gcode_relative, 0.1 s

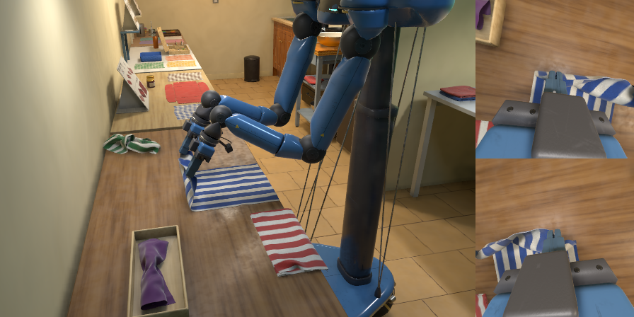R 612 -103 925, 52 2 -85, 3 -100 0, 2. L 605 91 924, 52 2 -85, 4 -100 0, 2. Base. Camera 681 1318 1540, -18 -89 -42, -98 20 -2

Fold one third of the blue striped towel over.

T1 G91 G1 X0.0 Y0.0 Z0.0 A0.0 B0.0 C0.0 S0.0
T2 G91 G1 X-0.6 Y-0.4 Z0.4
M100 (base) -23.2 0.0 0.0
